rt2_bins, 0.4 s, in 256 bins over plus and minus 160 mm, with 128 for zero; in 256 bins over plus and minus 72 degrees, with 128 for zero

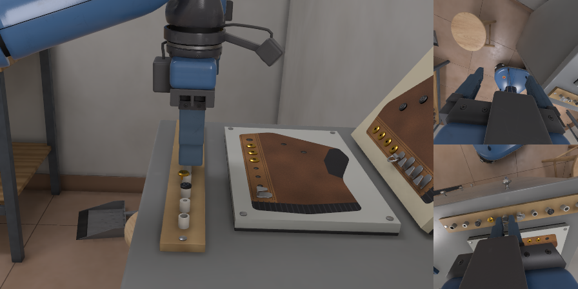R 469 -153 21, 0 0 -100, 22 98 0, 14. L 566 203 49, 0 0 -100, 0 -100 0, 94. Base. Camera 350 -703 266, 25 89 -38, 97 -24 5

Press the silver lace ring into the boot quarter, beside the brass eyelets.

0 131 127 144 128 129 110 255 128 128 128 128 128 128 0 128 128 128
